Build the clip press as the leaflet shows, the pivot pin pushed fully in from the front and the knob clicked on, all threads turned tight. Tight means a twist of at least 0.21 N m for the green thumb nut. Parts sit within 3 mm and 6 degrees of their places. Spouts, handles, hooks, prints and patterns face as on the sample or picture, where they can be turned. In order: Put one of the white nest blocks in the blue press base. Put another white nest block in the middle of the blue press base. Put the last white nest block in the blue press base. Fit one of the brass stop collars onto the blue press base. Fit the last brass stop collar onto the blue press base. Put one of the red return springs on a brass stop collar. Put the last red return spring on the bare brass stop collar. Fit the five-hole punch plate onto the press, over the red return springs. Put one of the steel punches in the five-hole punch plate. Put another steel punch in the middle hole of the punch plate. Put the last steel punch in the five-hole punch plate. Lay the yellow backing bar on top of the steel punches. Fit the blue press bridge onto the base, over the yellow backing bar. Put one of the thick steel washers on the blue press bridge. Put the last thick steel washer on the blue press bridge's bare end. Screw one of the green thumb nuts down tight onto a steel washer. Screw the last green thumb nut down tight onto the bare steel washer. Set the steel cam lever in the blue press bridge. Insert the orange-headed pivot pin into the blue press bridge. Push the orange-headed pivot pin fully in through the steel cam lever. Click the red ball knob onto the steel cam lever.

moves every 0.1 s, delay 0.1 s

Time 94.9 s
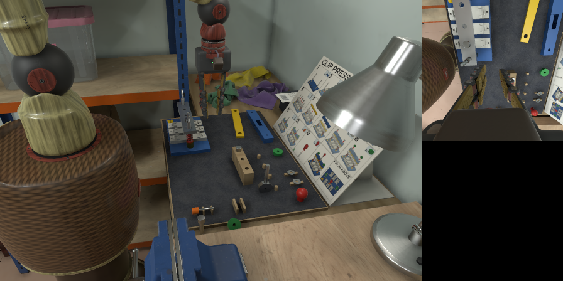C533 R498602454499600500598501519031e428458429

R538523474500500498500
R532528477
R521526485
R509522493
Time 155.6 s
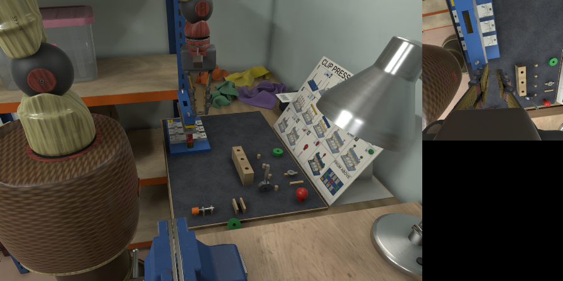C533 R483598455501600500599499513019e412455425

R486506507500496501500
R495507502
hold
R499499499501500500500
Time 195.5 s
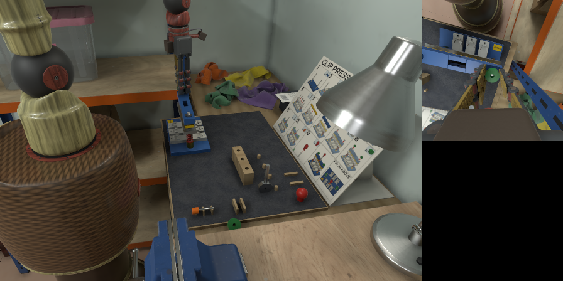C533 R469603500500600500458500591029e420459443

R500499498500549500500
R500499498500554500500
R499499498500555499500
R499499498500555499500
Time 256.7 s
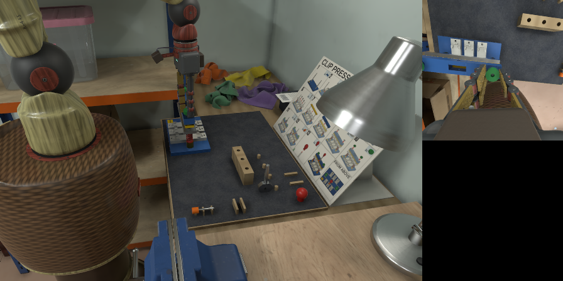C533 R478602458500600500524500403029e415454427

R498498499500543500500
R499498499500529500500
R499498499500521500500
R499498499500520500500
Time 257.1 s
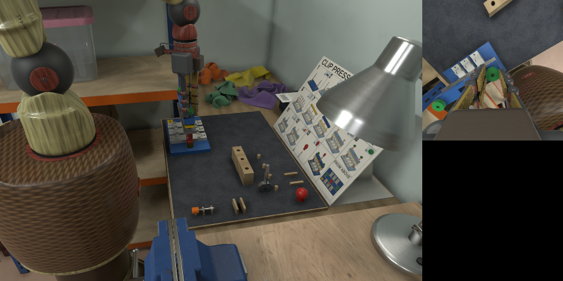C533 R478602458500600500460500408029e415454427

R499498499500519500500
R499498499500522500500
R499498499500534499500
R499498499500547499510
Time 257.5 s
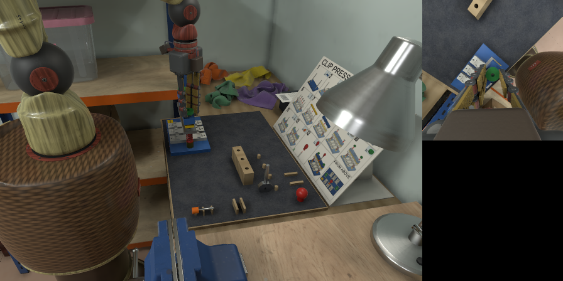C533 R478602458500600500438500421029e415454427

R499498499500547500500
R499498499500536500500
R498498499500509500500
R499499499500481500500
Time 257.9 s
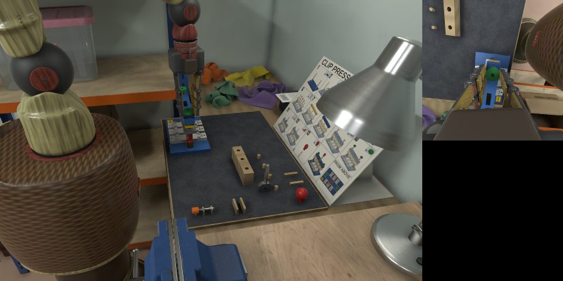C533 R478602458500600500405500469032e415454427

R499499499500459500500
R500499499501447500500
R499498498501442500500
R499498498500442500500
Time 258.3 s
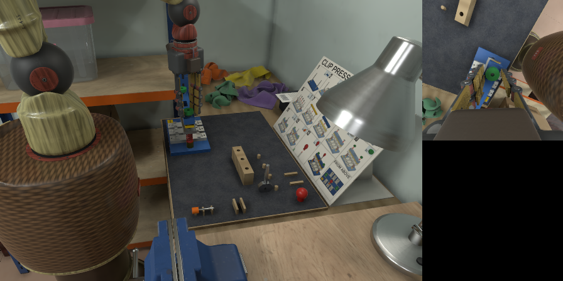C533 R478602458500600500436500423039e415454427

R499498499500442500500
R499499499500442500500
R500499499500442500500
R500499499500442500500
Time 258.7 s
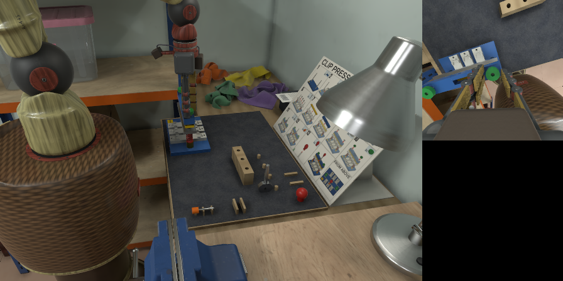C533 R477602458500600500502500400039e415454427

R499498499500441500500
R499498498500441500500
R499498499500442500500
R499499499500442500500
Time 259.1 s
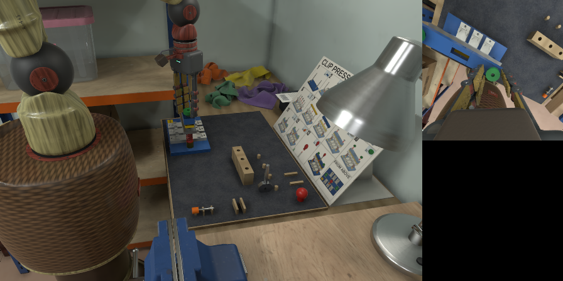C533 R478602458500600500575500434039e415454427

R499499499500442500500
R499499499500442500500
R500498499500442500500
R499498499500442500500
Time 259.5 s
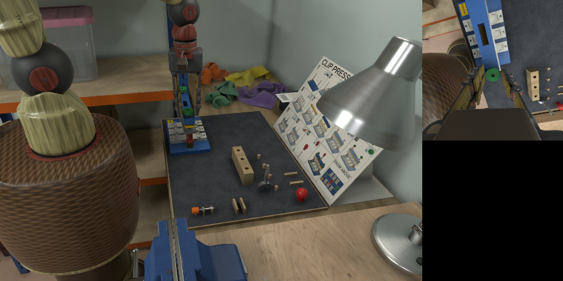C533 R478602458500600500600500510039e415454427

R499498499500442500500
R499499499500442500500
R499499499500441500500
R499499499500443500481
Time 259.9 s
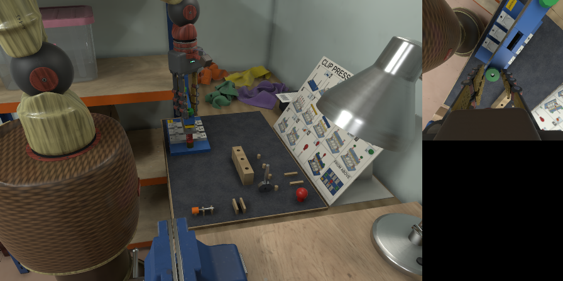C533 R478602458500600500561500580039e415454427

R499498499500451500500
R499498499500462500500
R499498499500478500500
hold
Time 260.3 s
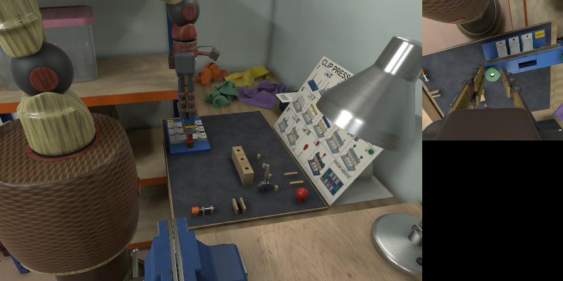C533 R478602458500600500491500600039e415454427

hold
R499499498500500500500
hold
hold
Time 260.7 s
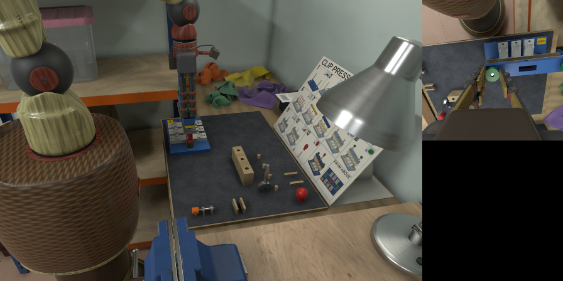C533 R477602458500600500488500599029e415454427

R499499499500514500500
R499499499500529500500
R499499499500543500500
R499499499500552500500
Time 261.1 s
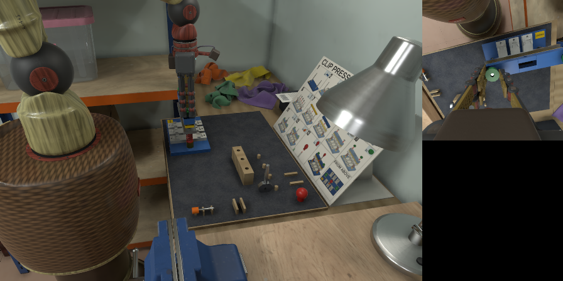C533 R478602458500600500514500599029e415454427

R499499499500557500500
R499499498500559500500
R499499498500559500500
R499499498500558499500
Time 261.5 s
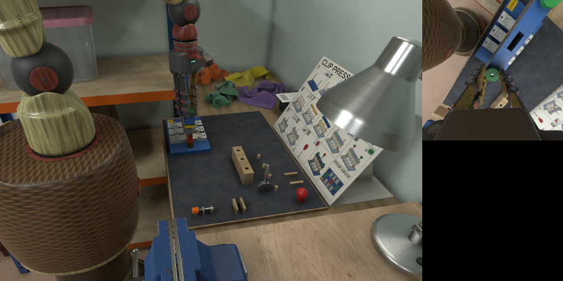C533 R478602458500600500574500567029e415454427

R499499498500558499500
R499499499500558499500
R498499499500558499500
R498499499500558499500
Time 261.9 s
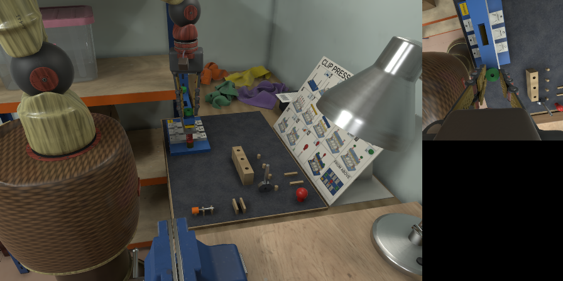C533 R478602458500600500598500481029e415454427

R498499499500559499500
R498499499500559499500
R498499499500558500500
R498499499500558500500
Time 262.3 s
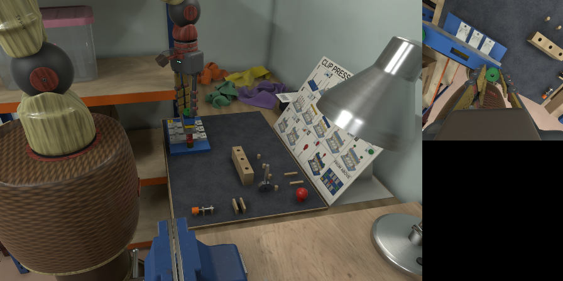C533 R478602458500600500561500421029e415454427

R498499499500558500500
R498499499500558500500
R498499499500559500500
R498499500500559500500
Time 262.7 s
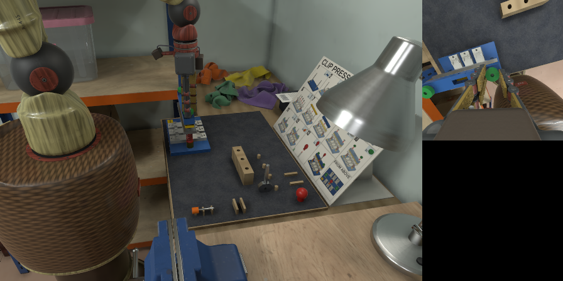C533 R478602458500600500484500401029e415454427

R498499500500558500500
R499499500500556500510
R499499500500549500500
R499499500500537500500
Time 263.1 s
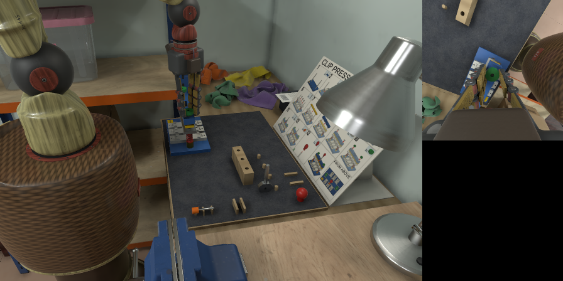C533 R478602458500600500412500452029e415454427

R499499500500509500500
R499498499500482500500
R499498498500460500500
R499498498500449500500
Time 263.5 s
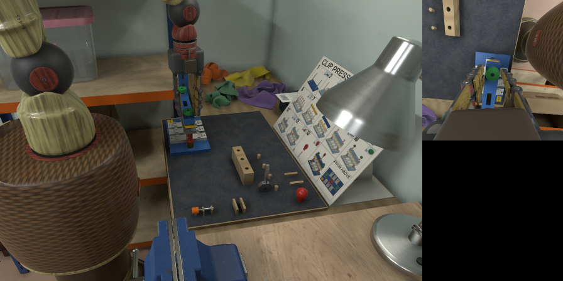C533 R477602458500600500408500460039e415454427

R499499499500444500500
R500499499500444500500
R500499499500444500500
R499499499500444500500
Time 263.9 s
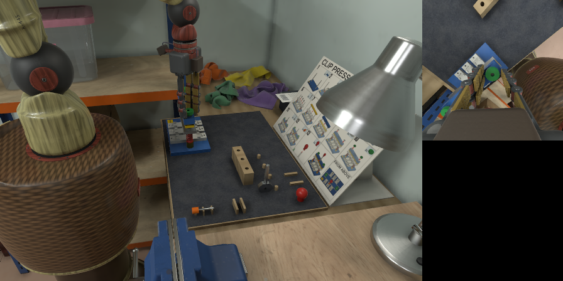C533 R477602458500600500460500409039e415454427

R499498499500444500500
R499498498500444500500
R499498498500444500500
R499499499500444500500
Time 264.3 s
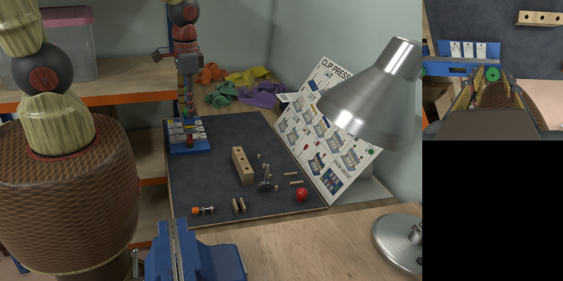C533 R478602458500600500546500411039e415454427

R499499499500444500500
R500499499500444500500
R499499499500444500500
R499498499500443500500
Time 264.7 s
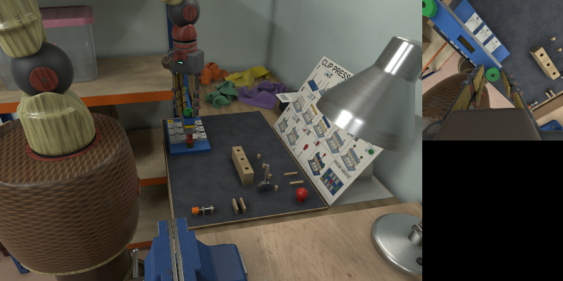C533 R478602458500600500592500461039e415454427

R499498499500443500500
R499498499500444500500
R499499499500444500500
R499499499500444500500
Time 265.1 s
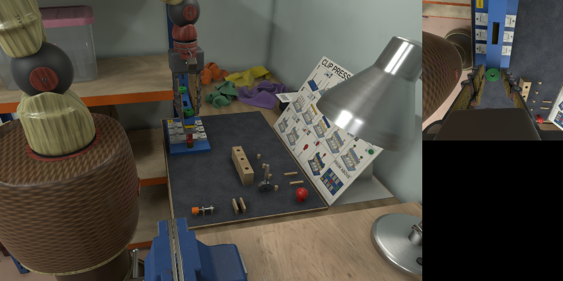C533 R478602458500600500592500539039e415454427

R499499499500444500500
R499498499500445500481
R499498499500453500500
R499498499500463500500
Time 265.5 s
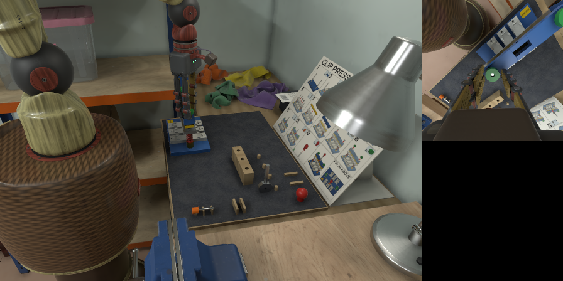C533 R478602458500600500538500593039e415454427

R499499499500479500500
R499499499500492500500
hold
hold
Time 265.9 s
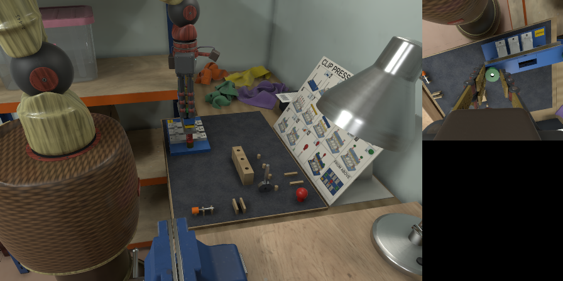C533 R477602458500600500504500600030e415454427

hold
hold
R499498499501513500500
R500498499501528500500
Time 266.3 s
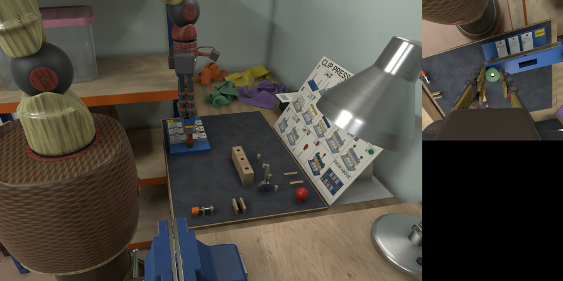C533 R477602458500600499504501600029e415454427

R500498499500542500500
R500498499500550500500
R500498499500555499500
R499498499500556499500
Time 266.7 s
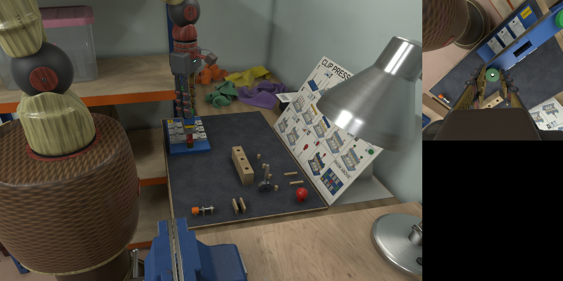C533 R478602458500600500554501584029e416454427

R499498499500556499500
R499498499501556500500
R499498498501557499500
R499498498500557499500
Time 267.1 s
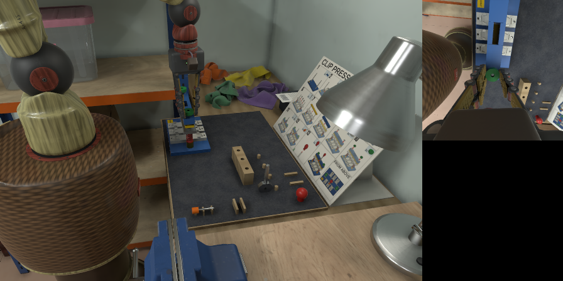C533 R478602458500600500599500511029e415454427

R499499498500556500500
R499499499500556500500
R499499499500556500500
R499499499500556500500
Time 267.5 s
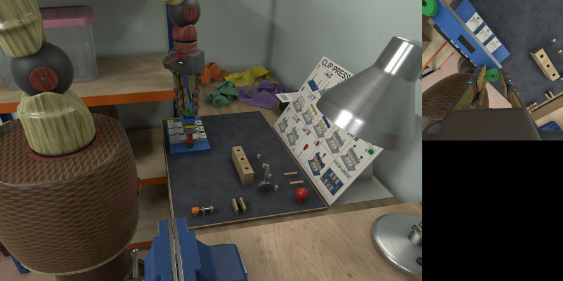C533 R478603458500600500584500445029e415454427

R499499499500556500500
R499499499500557500500
R499499499500557499500
R499499499500498500500
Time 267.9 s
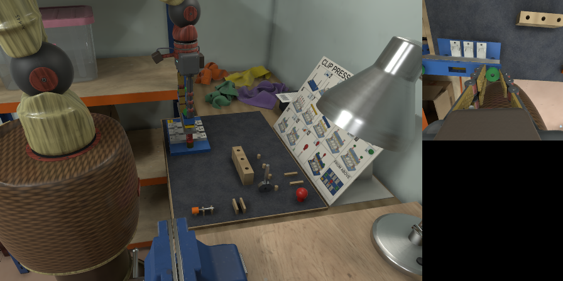C533 R477603458500600500510500400029e415454427

hold
hold
hold
hold
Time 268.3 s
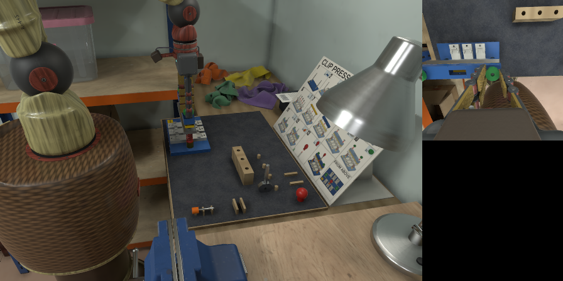C533 R477603458500600500521500402028e415454427

R500499499500511500500
R500499499500522500500
R500499499500519500500
hold
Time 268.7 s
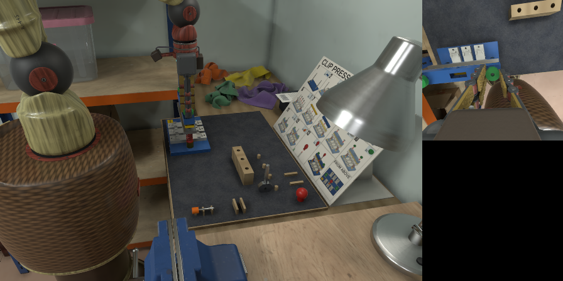C533 R477603458500600500507500400028e415454427

hold
hold
R500498499500501500513
hold
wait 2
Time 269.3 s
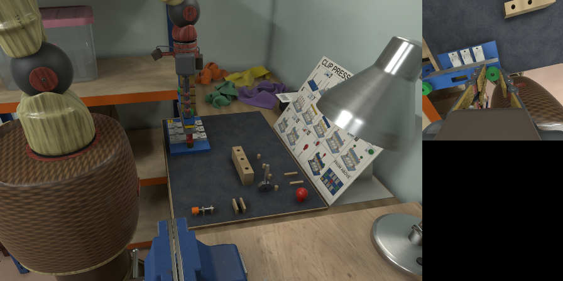C533 R477603458500600500500500400028e415454427

hold
hold
R499498499
hold
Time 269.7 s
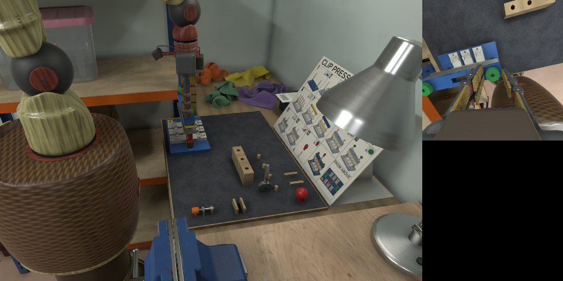C533 R478602458500600500499500400041e415454427

hold
hold
hold
R499489498
R500479497501500500486
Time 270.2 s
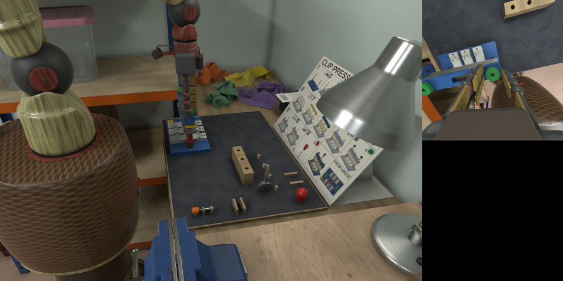C533 R477602458500600500499500400041e414454427

R507475492
R515480484500499500500
R526491474499498500500
R535501467499496500500
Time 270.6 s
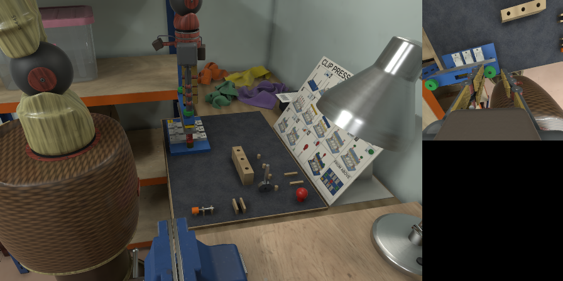C533 R482594454500600501500501400032e412453424

R538508463500496500500
R538511463500496499500
R537512463499496499500
R537512463499495499500
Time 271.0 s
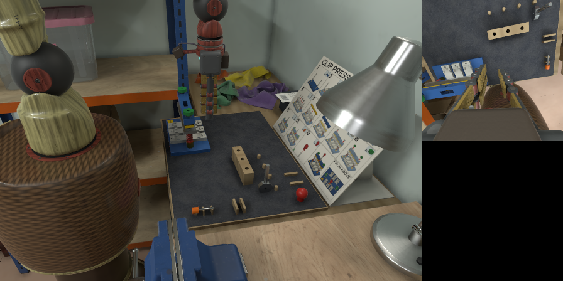C533 R497598440499600502506502400027e426456424

R537513463499495499500
R538513463499495499500
R538513463499496499500
R538512463499496498500
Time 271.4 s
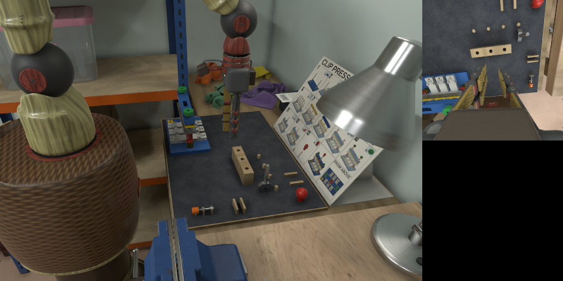C533 R513603425499600501512501401027e441461420

R536512464499496498500
R534511467499496499500
R527508474
R519505482
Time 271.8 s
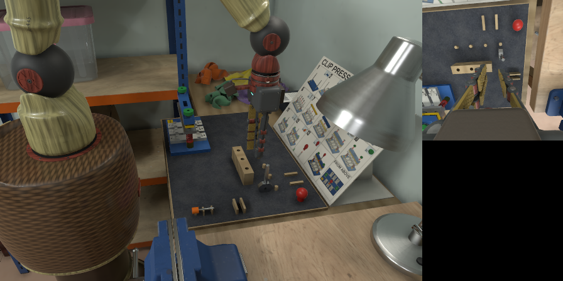C533 R528609411499600501517501402027e453467415

R509502491
hold
hold
hold
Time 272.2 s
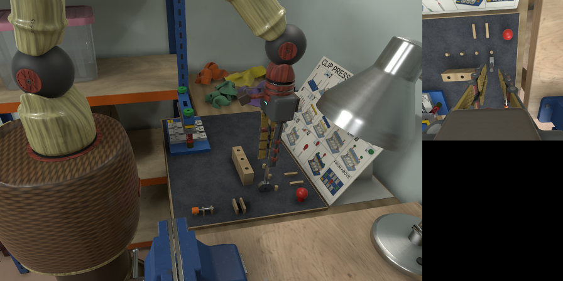C533 R532610408499600501518501402027e455468414

hold
hold
hold
hold
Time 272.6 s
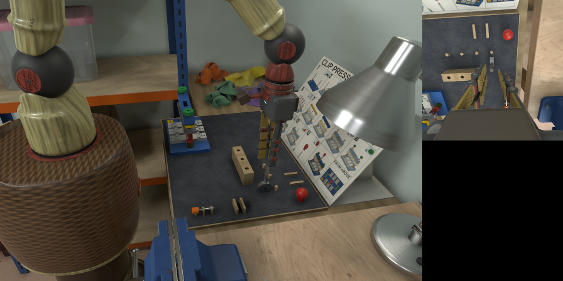C533 R532610408500600500518500402027e455468414

hold
R499506502
R499515502
R499526502500501500500
R500530501500502499500
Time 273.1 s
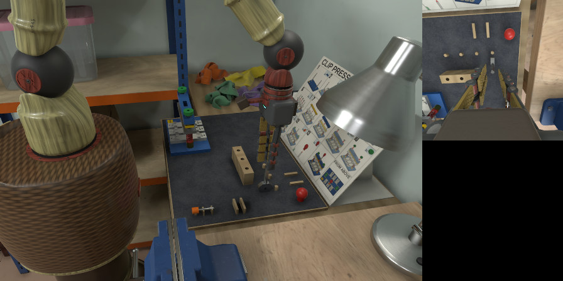C533 R532616409500600500517500401027e458471414

R499533500500502499500
R499529500500502499473
R499522500
R499513500
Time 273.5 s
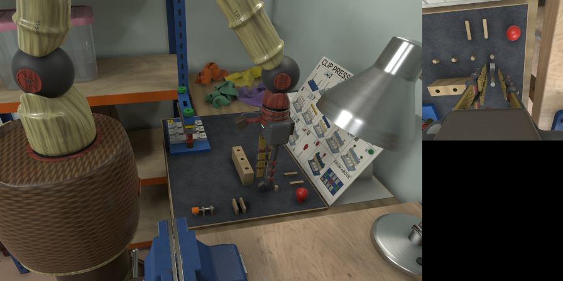C533 R532627409500600500515500401027e464476413

R498505500
R499500500
hold
hold
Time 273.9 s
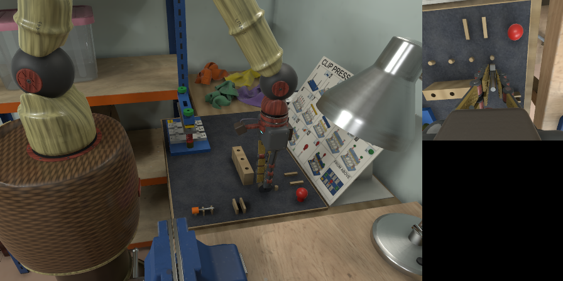C533 R532630409501600500514500401012e466478413

hold
hold
R499488500
R498477501
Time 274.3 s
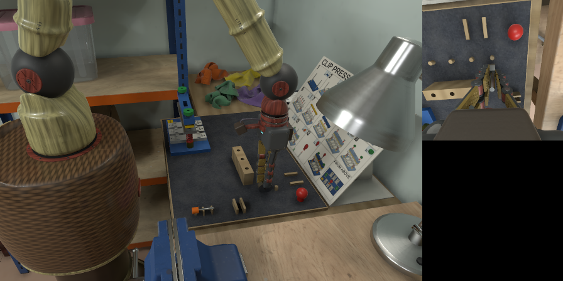C533 R532629409500600500515500401012e465477413

R493463507500494500500
R485457515500487501500
R478459526500480500500
R471468534500475500500
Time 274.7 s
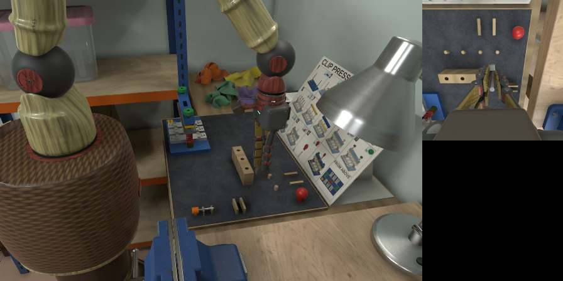C533 R527614414501600500530500405012e453468417

R467477539500472501500
R466481541500471501500
R465484542501471501500
R465484541501471501500
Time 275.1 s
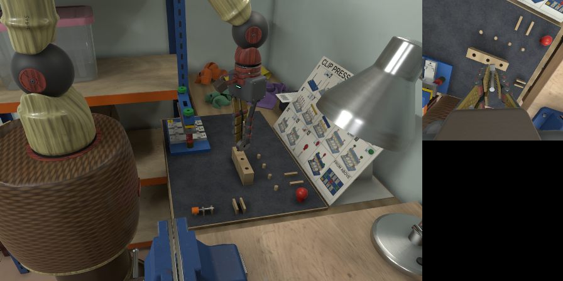C533 R514606431501600500565499424012e440461423

R465484541501472501500
R465484541501472501500
R465484541501471501500
R465484540501471501500
